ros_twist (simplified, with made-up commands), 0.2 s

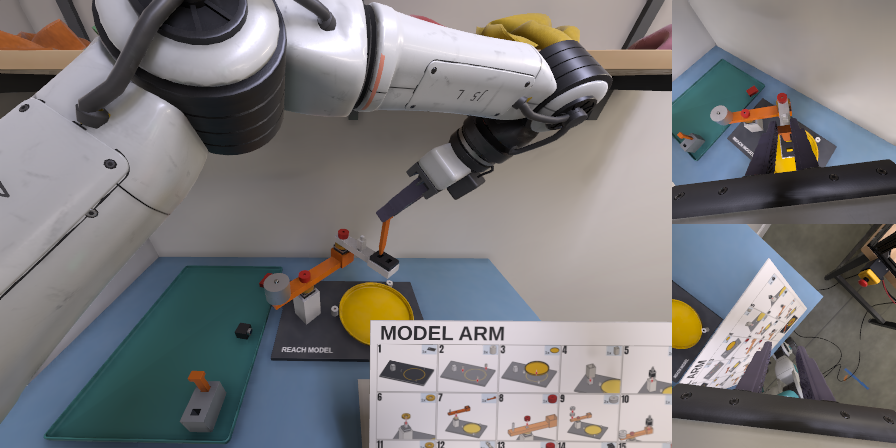R 334 -299 323, 0 0 -100, -65 -76 1, 40. L 542 52 322, 29 55 -78, 88 -48 -1, 21. Base. Camera 155 29 530, 80 27 -54, 32 -95 0

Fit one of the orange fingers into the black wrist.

right_twist: {linear: {x: 0.000, y: 0.000, z: 0.000}, angular: {x: 0.00, y: 0.00, z: 0.00}}
right_gripper: {position: 0.040}
left_twist: {linear: {x: 0.001, y: 0.001, z: -0.019}, angular: {x: 0.00, y: 0.00, z: 0.00}}
left_gripper: {position: 0.000}
cmd_vel: {linear: {x: 0.000, y: 0.000}, angular: {z: 0.00}}
